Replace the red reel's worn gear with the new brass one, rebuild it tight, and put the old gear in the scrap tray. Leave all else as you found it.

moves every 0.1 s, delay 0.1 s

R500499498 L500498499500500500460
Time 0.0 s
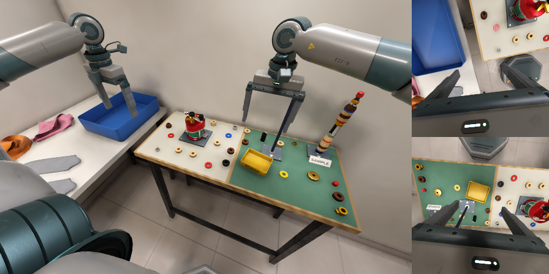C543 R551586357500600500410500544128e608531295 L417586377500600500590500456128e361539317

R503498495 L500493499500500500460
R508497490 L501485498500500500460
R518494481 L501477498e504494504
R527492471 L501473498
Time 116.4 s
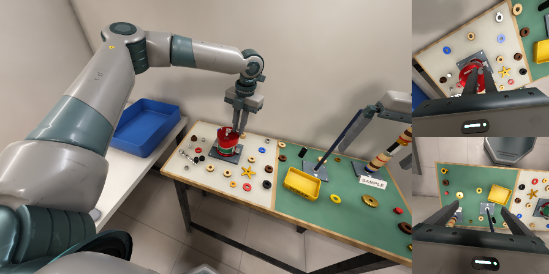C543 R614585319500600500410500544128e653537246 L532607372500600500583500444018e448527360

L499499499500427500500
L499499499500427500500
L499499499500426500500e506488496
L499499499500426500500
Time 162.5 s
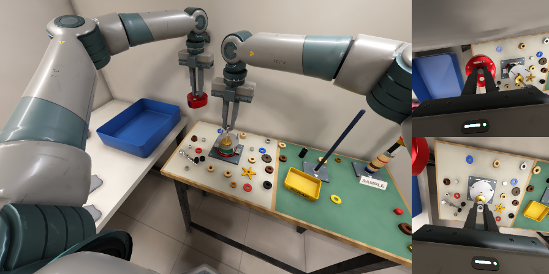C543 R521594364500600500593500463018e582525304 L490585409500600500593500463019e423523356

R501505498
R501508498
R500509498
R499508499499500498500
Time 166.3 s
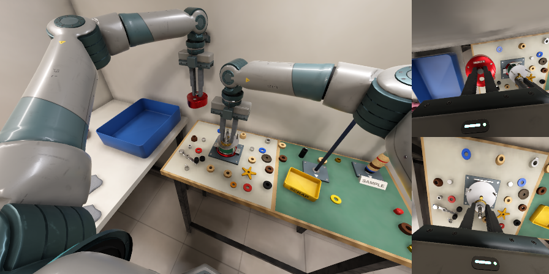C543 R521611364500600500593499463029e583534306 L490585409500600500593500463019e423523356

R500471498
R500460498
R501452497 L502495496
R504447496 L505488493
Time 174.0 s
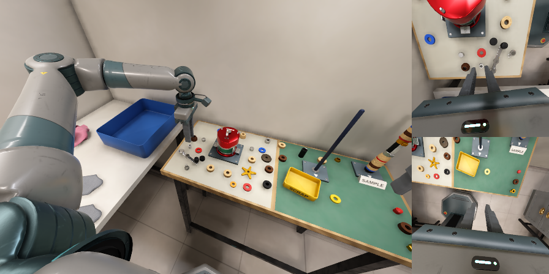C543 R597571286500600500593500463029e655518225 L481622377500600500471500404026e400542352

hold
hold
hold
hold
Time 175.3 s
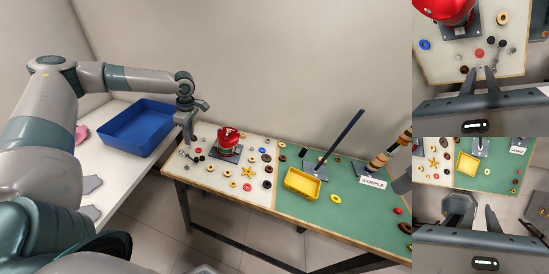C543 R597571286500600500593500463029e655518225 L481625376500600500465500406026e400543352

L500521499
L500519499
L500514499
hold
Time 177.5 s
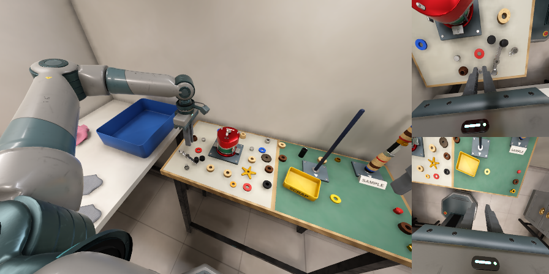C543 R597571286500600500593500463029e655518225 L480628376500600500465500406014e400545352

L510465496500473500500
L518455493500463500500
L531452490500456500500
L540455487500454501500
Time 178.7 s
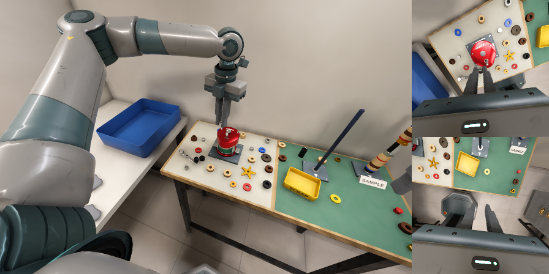C543 R597571286500600500593500463029e654518225 L515592366499600500582501443014e430521357

L513506495500480500500
L506511498500489499500
L501510499
hold
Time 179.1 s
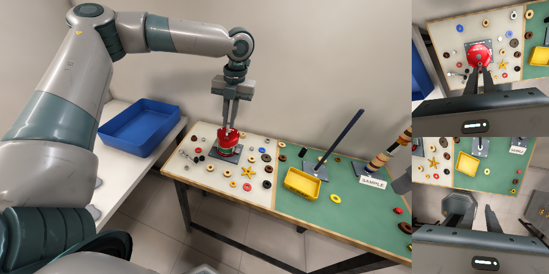C543 R597571286500600500593500463029e654518225 L520593364500600500593500462014e436518357

hold
hold
hold
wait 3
L498500500
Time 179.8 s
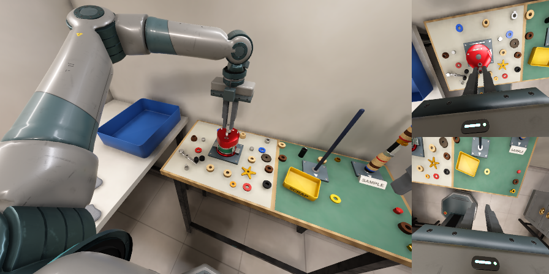C543 R597571285500600500593500463029e654518225 L520594364500600500593500462014e436519357

hold
hold
L499499499
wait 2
L499501499
L499504500
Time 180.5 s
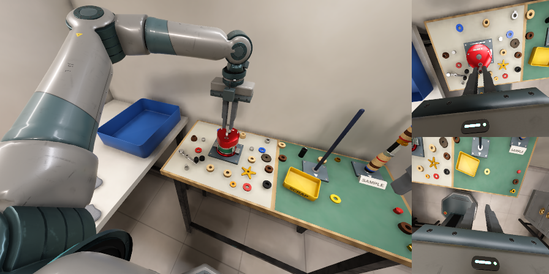C543 R597571285500600500593500463029e654518225 L520594364500600500593500462014e435519357

L499508500
L500510499
L501509499501499503500
L501507498503499505500
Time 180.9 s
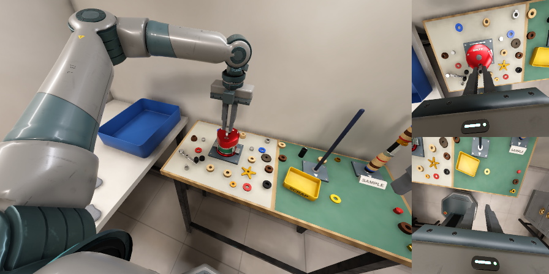C543 R597571286500600500593500463029e654518225 L520597364500600500593500462014e435520358

L501505499503500505500
L501505499
L499503499
L497503499
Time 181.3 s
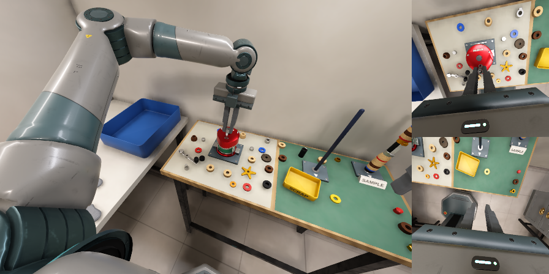C543 R597571286500600500593500463029e654518225 L520599364495600503593506463014e439520358

L496501500
L496501501
L496500500499500498500
L497501500498500497500
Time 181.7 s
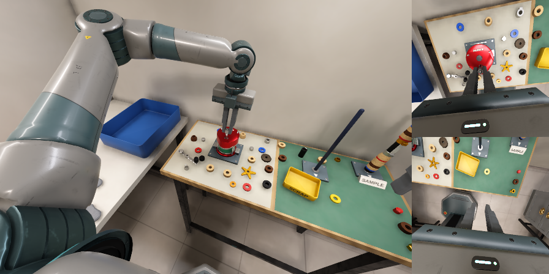C543 R597571285500600500593500463029e654518225 L520600364496600502593505463014e438521358

L498502499498500496500
L500502499
L500502499
hold
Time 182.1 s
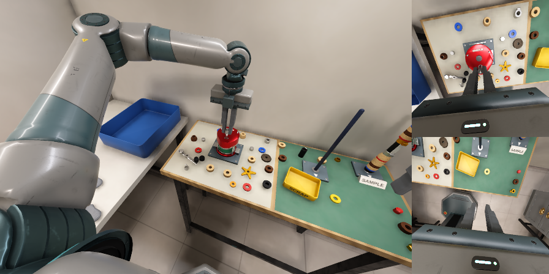C543 R597571285500600500593500463029e654518225 L520601364500600500593500463014e436522358

hold
L499499499500500499500
hold
hold
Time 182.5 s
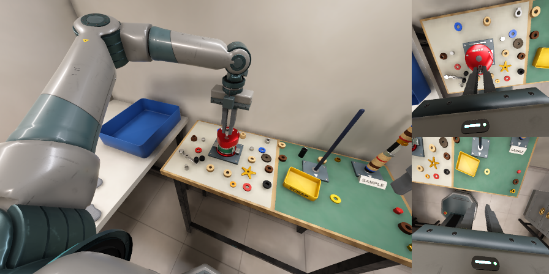C543 R597571285500600500593500463029e654518225 L520601364500600500593500463014e436522359

hold
L500503499501500502500
L501506499502500504500
L499507499e514496500
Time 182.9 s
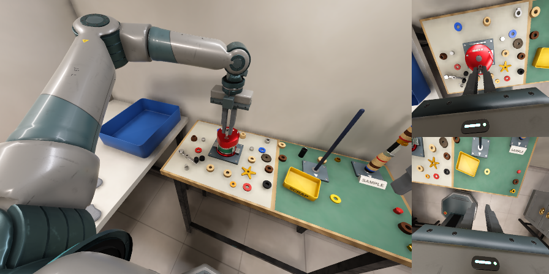C543 R597571285500600500593500463029e654518225 L520601364499600501593501463014e436523359

L498505500501500503500e508498500
L498507499498500501500
L499510499497500500500
L499512499
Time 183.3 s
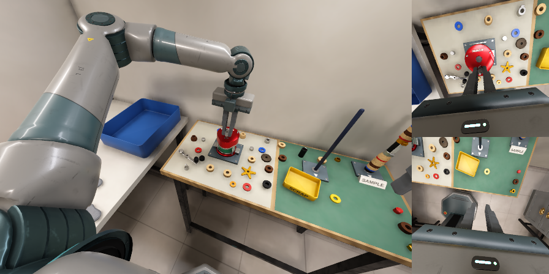C543 R597571286500600500593500463029e654518225 L520604365496600501593504463014e439522359

L499510499
L499506499500500498500
L499504499501500496500
hold
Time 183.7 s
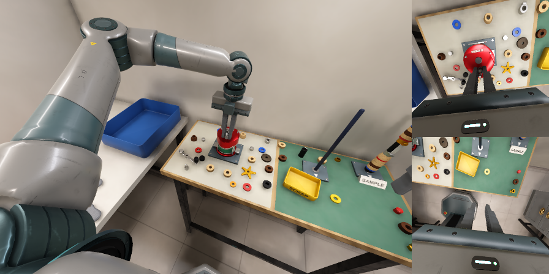C543 R597571285500600500593500463029e654518225 L520607364497600500593502462014e438524359

hold
hold
hold
L499499499500500500512
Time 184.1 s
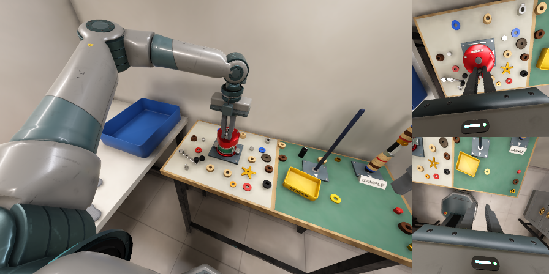C543 R597571285500600500593500463029e654518225 L520608364500600500593500462014e436525359

hold
hold
hold
L500494499
L500484499
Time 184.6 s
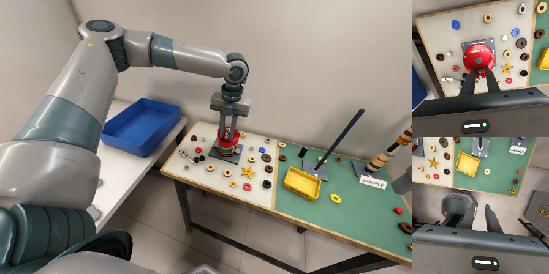C543 R597571285500600500593500463029e654518225 L520608364500600500593500462026e436525359

L500472499
L499461499
L502457500500507500500e503480494
L509458502500517500500
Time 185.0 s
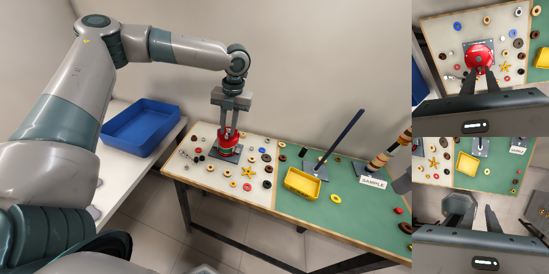C543 R597571285500600500593500463029e654518225 L520600364500600500593500462026e436522358

L519472504500526500500
L529495507500528500500
L538518510500528500500
L544535512500527500500
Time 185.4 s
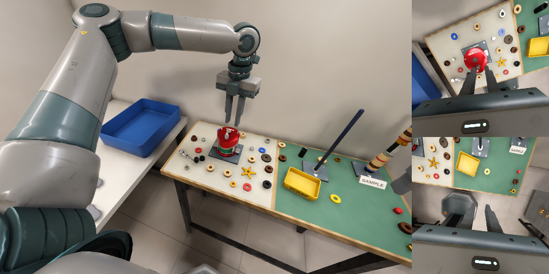C543 R597571286500600500593500463029e655518225 L525590366500600500581500442026e441518358

L548542512500528500500e551529507
L549545512501528500500e553532505
L545548511501529499500e549533503
L538553509501529499500e542537502
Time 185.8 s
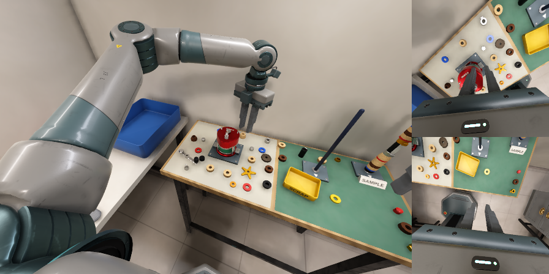C543 R597571285500600500593500463029e654518225 L541603370499600499559500419026e457527360

L527553507501526499500
L516546504501521499500
L507532502501515499500
hold
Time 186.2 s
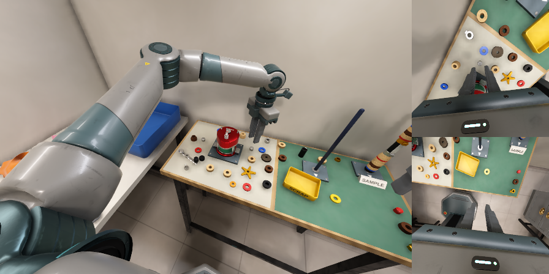C543 R597571285500600500593500463029e654518225 L551620373499600500531500405026e468539361

L499506500
hold
hold
hold
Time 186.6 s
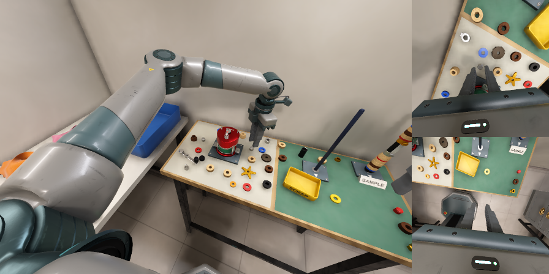C543 R597571285500600500593500463029e654518225 L552625373500600500524500403026e469542361

L499505500
L499512500
L499520499
L499523499
